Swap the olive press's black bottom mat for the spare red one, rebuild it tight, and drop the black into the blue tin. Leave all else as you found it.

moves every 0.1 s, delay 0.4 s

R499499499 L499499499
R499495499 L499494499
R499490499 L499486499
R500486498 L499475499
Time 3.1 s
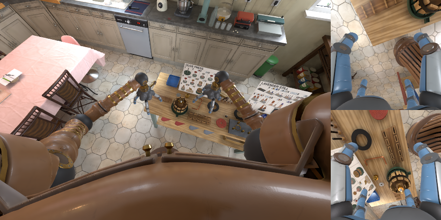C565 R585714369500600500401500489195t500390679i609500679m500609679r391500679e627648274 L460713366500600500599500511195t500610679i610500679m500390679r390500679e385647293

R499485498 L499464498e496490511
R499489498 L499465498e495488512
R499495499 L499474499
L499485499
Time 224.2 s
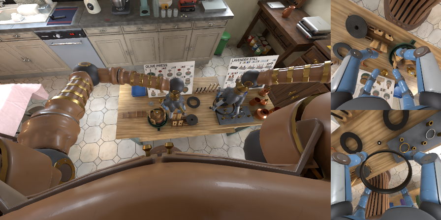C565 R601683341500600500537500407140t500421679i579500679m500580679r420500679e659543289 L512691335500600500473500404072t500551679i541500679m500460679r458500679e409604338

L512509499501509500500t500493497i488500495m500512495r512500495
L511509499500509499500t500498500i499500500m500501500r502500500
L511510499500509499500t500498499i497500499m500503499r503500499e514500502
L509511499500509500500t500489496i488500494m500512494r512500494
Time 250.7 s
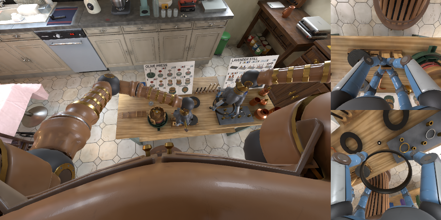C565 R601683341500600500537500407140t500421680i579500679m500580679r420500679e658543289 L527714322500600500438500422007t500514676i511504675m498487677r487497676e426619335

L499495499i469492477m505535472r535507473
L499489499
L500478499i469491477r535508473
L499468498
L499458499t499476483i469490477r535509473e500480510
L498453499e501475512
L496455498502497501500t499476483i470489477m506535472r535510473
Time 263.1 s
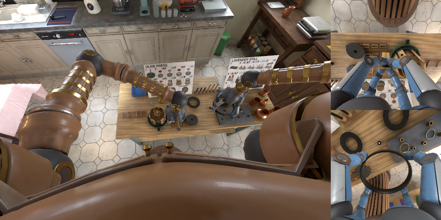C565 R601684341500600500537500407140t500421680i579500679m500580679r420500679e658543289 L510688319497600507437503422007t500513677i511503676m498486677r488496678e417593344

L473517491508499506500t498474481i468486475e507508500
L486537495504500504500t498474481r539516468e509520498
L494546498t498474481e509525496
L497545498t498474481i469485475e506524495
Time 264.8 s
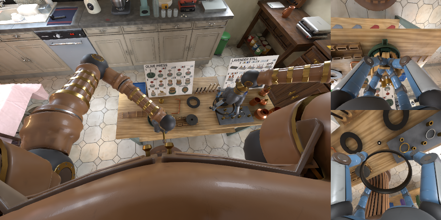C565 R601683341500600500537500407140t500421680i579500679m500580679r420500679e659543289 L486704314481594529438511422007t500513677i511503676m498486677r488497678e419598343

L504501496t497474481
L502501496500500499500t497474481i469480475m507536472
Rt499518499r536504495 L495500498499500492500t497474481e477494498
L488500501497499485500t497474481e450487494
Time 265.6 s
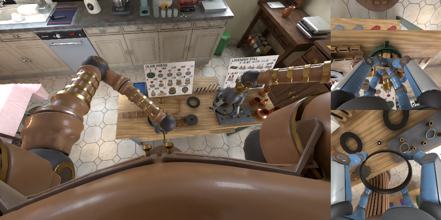C565 R601684341500600500537500407140t500421679i579500679m500580679r420500679e658543289 L487706313484595528439513422007t500513677i511503676m498486677r488497678e416599342

L499501509490500498500t497473481e491488499
Lt497473481
Lt497473481
Lt497474480m508536471
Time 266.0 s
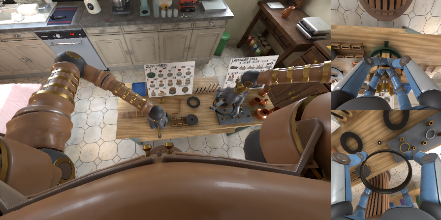C565 R602683341500600500537500407140t500421679i579500679m500580679r420500679e659543289 L484707317498599512441509420007t500513677i511503676m498486677r488497678e398591340

L499499499t497473480
Lt497473481
Lt497473481
Lt497474480
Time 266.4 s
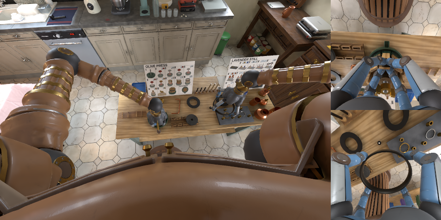C565 R601683341500600500537500407140t500421679i579500679m500580679r420500679e659543289 L483707319499600503441502419007t500513677i511502676m498486677r488497678e395588339

Lt497473480
L499501500499500499500t496473480
L498503502498500499500t496473480
L498505502497501499500t496474481
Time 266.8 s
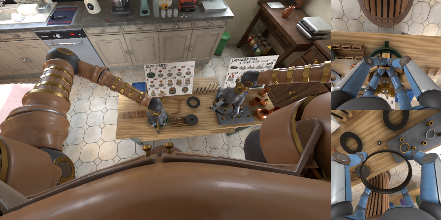C565 R602683341500600500537500407140t500421679i579500679m500580679r420500679e659543289 L483707319500600503441502419007t500513677i511502676m498486677r488497678e395588339

L498505501t496473481
L499503500500500500500t498486491i482493488m504520487r524508483
Lt500500499i499500500m500501500r501500500
Lt500501500i501500500m500499500r499500500
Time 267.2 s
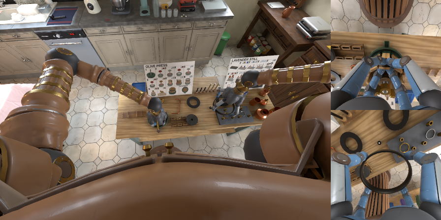C565 R601683341500600500537500407140t500421679i579500679m500580679r420500679e659543289 L483708320500600502441501419007t500513677i511502676m498486677r488497678e394588339

Lt500501500i502499500m500499500r499500500
Lt500501499i502499499m501499499r499501499
Lt500502499i502499499m501498499r499501499
Lt500508500i509498501m501492500r491502499
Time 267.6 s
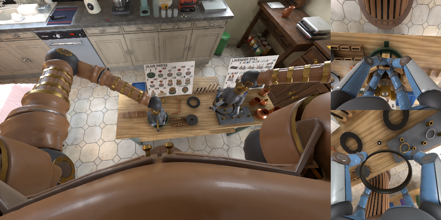C565 R602683341500600500537500407140t500421679i579500679m500580679r420500679e659543289 L483709320500600500440500420009t500514678i511504677m498486677r487496678e394588339

Rt499518499i467503496r537503495 Lt500510501i512496502m502489501r489504500
Lt500507502m502492502r491503501
Lt500502501i504498501m501498501r496502501
Li501500501m500501501r500501501
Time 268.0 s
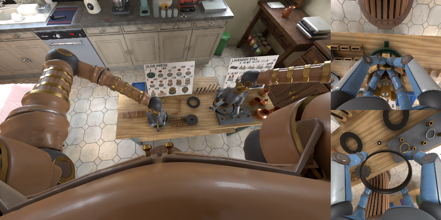C565 R601683341500600500537500407140t500421679i579500679m500580679r420500679e659543289 L483709320500600500440500420014t500517677i514504676m498483677r484496678e394588338

Lt500499500
hold
hold
hold
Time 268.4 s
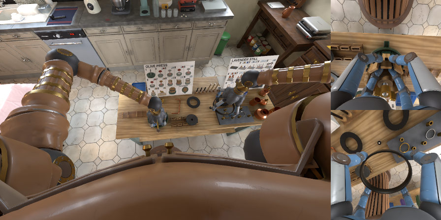C565 R601683341500600500537500407140t500421679i580500679m500580679r420500679e659543289 L483709320500600500440500420032t500525679i525500678m500474678r474500678e394588339

hold
L499500499
hold
L499500498
L499500498
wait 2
R489498498 L499493499
R476498497500499500500 L499484499
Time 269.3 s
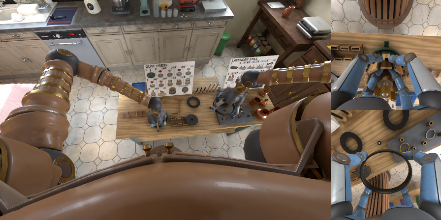C565 R601683341500600500537500407140t500421679i580500679m500580679r420500679e659543289 L483709320500600500440500420030t500525679i525500679m500475679r475500679e394588338

R462497497500498500500 L499471499e498477504
R452497497500497500500 L497461499
R448497496500497500500 L489461498
R447498496500497500500 L479469498t500503500i502500500m500497500r497500500
R447498496500497500500 L465484497t500508500i508500500m500492500r492500500e470476487
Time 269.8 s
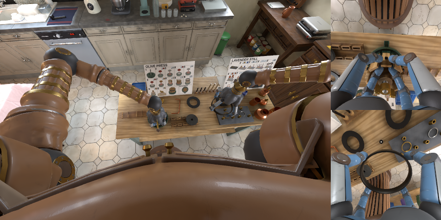C565 R597683341500600500538500407140t500421679i580500679m500580679r420500679e658544292 L483706320500600500440500420030t500525679i525500679m500475679r475500679e393586339

R448498495500497500500 L453497496t500513500i513500500m500486500r486500500e462481480
R448498496500497500500 L448504495500501500500t500516500i517500500m500483500r483500500e458485475
R448498496500497500500 L448507495t500518500i518500500m500481500r482500500e459486473
R448499495500497500500 L449508495t500518500i519500500m500481500r481500500
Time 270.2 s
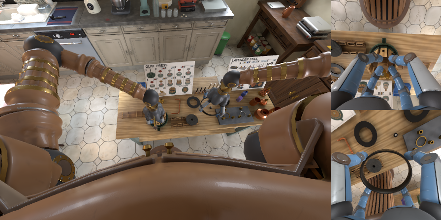C565 R575683340500600500542500409140t500421679i580500679m500580679r420500679e652551306 L478691320500600500440501420031t500525679i525500679m500475679r475500679e386574337

R448499496500497501500 L449508496t500518500i519500500m500481500r481500500
R448499496500497501500 L449508496500501501500t500517500i519500500m500482500r481500500e467484470
R449500496500497500500 L449509495t500513500i515500500m500485500r485500500e471482471
R449501496500497500500 L449509495t500508500e471484468
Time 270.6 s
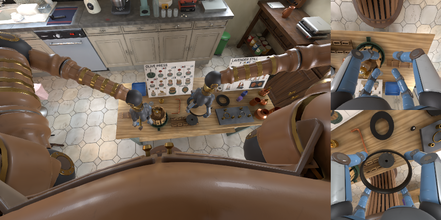C565 R553682339500600500546500411140t500421679i580500679m500580679r420500679e641559324 L458691318501600501440501420066t500544679i542500679m500458679r458500679e369566327

R448501496501497501500 L449509495e465499456
R449501496501497501500 L449509496500501500500e459512442
R449501496500497500500 L450509496e459520434
R449503496500497500500 L450509495e467522433
